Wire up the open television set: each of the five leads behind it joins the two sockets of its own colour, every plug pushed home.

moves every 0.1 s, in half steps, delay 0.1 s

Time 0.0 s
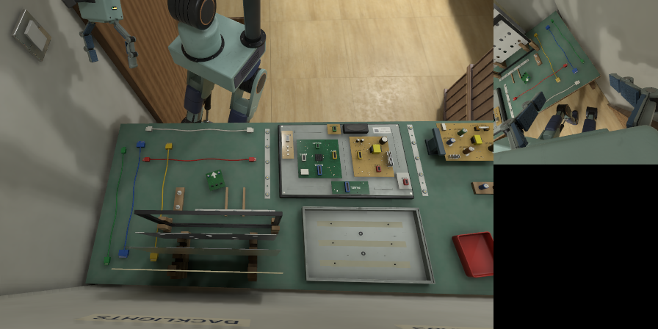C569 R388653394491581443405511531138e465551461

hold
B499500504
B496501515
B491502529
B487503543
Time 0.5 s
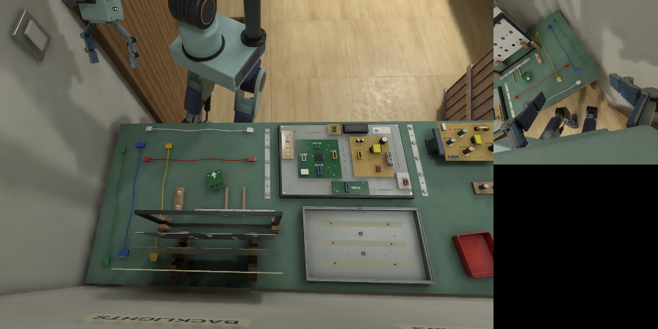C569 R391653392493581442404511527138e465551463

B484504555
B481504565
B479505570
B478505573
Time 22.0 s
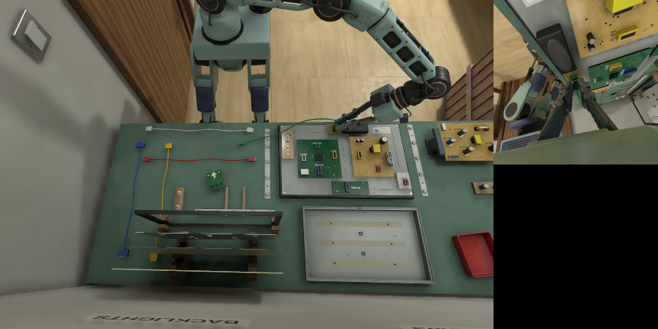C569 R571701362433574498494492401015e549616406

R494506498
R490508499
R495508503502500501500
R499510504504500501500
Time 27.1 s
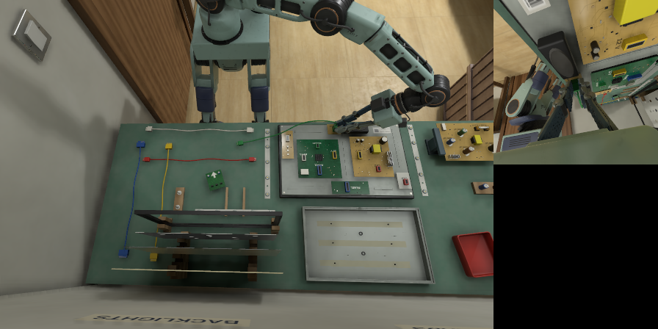C569 R572703362431573504494499400015e549625402

R497510500
R500500500
R500498500
R500496500
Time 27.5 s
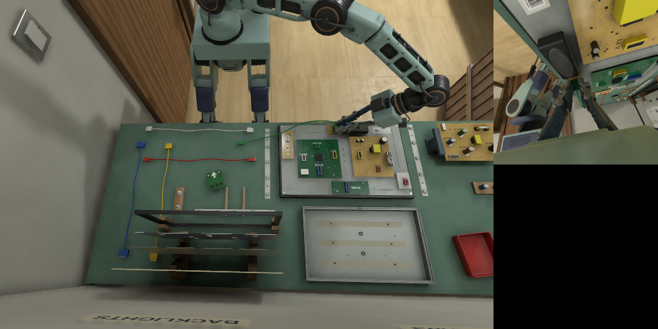C569 R572703361432573504494499400015e549623403

hold
hold
R500496500502502501513
hold
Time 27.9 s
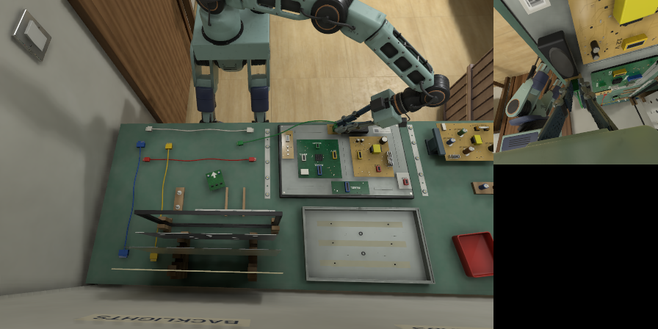C569 R572703361432574504494500400015e549623402

R500500500500500500500
hold
R506494500
R515480497
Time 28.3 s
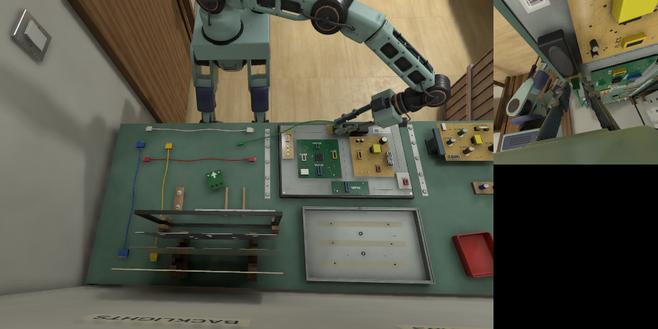C569 R572702361432573504493500400028e549623402

R517468499503494497500
R510466498504488493500
R498468499505480488500
R483474499506472484500e479380516
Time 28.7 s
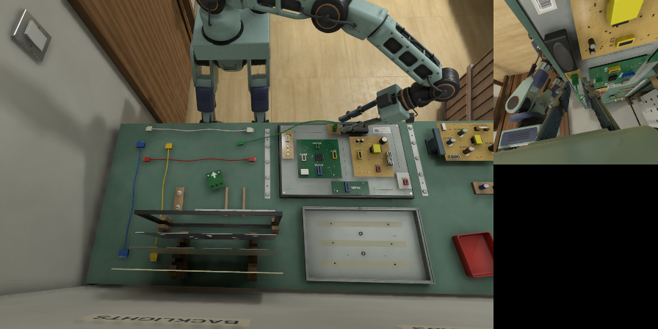C569 R574696361435576501500502400028e548614404

R472478500506468484503e467378517
R467480499506466487500e463394519
R464482499506462490500
R462484499505462491500
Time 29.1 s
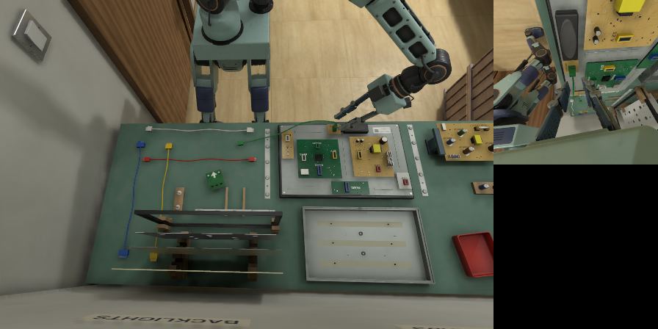C569 R569691360444582490524505403031e540591408

R456484497504462495500
R453484497504462501500
R453488497506464505500
R453490497508466509500
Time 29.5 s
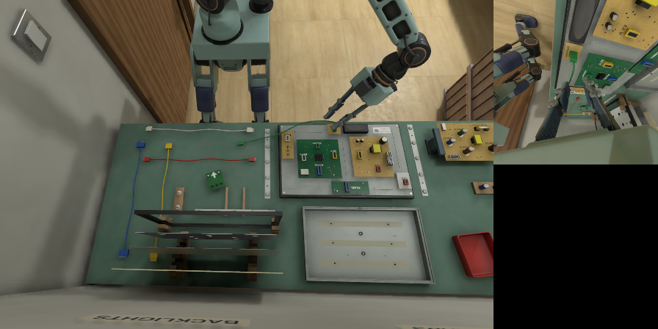C569 R559688360450584478551508415031e532577413

R453490497511468512500
R453492497513468516500
R456494497516470519500
R456494497516470521500
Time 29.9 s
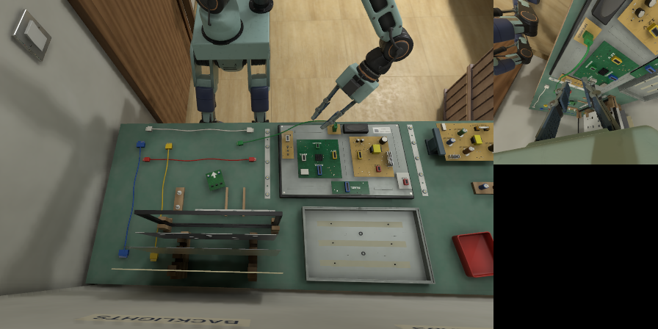C569 R549686359448581472569520431031e528572413

R456496497516472521500
R454496498517472520500
R454496498519472521500
R454496498519474521500
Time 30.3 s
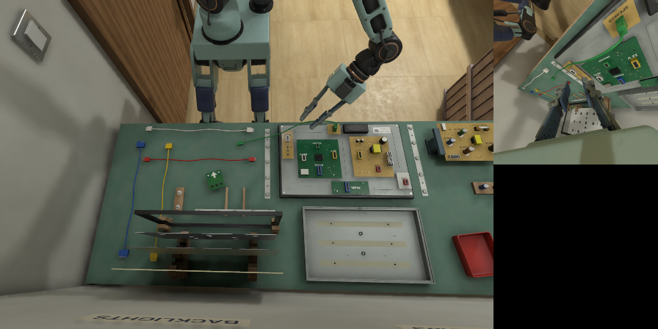C569 R539685358443576470578539451031e526570412

R456500500519474521500
R457500498520476520500
R459500496522476521500
R459502496522476521500
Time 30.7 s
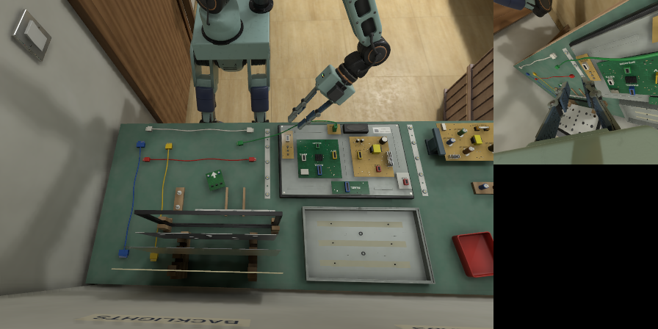C569 R530685358437571470577557473031e524570410

R457502498523476522500
R460502501524478521500
R464502499524480518500
R463504498524480518500
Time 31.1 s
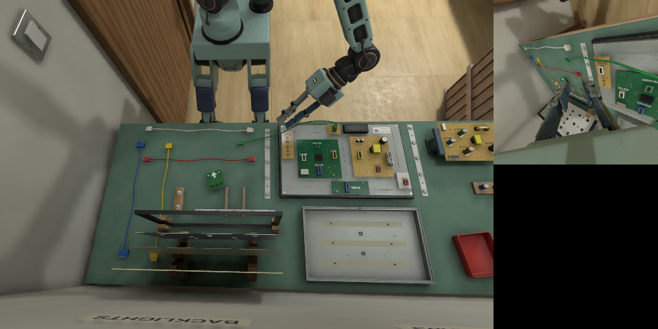C569 R521685357431566470570572498031e523570408

R470504498521484515500
hold
hold
hold
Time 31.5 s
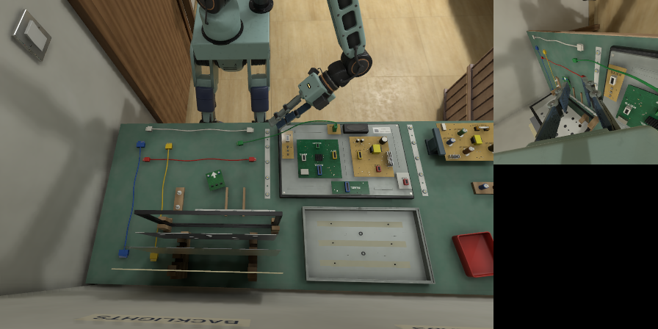C569 R516686357428564471563577512031e522571406

hold
R486502498512492507500
R470504498524482515500
R464506499527480518500
